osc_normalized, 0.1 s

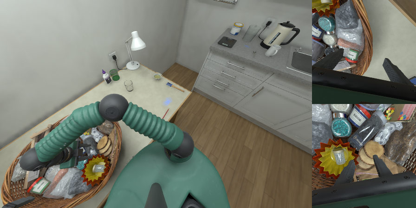R 433 140 196, 12 -18 -98, 75 -63 21, 51. L 376 423 272, 26 12 -96, -41 91 0, 110. Base. Camera 79 -51 844, 36 -40 -84, -75 -66 0

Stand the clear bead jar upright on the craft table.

[-0.100, 0.068, -0.061, -0.011, 0.099, -0.047, 0.07, -0.038, 0.043, -0.001, 0.057, 0.017, -0.065, -1.00, 0.000, 0.000, 0.000]
